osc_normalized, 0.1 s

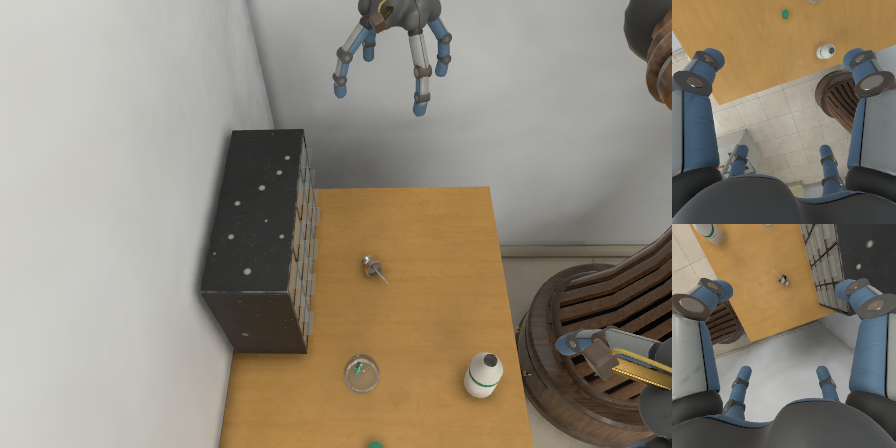R 793 -28 491, 7 19 -98, 42 -90 -14, 178, tips 0 -99 179, 99 0 179, 0 99 179, -99 0 179. L 571 595 552, 13 -4 -99, 44 -89 10, 195, tips 0 110 179, 110 0 179, 0 -110 179, -110 0 179. Camera 828 716 1114, 7 -57 -82, -100 -3 -7

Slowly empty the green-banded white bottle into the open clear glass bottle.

[-0.083, 0.089, -0.079, 0.036, -0.008, -0.005, -0.68, 0.000, 0.009, 0.000, -0.026, 0.000, 0.000, 0.000, -0.026, 0.000, 0.026, 0.000, 0.000, 0.000, 0.000, 0.000, 0.000, 0.000, 0.000, -1.00, 0.000, 0.000, 0.000, 0.000, 0.000, 0.000, 0.000, 0.000, 0.000, 0.000, 0.000, 0.000]
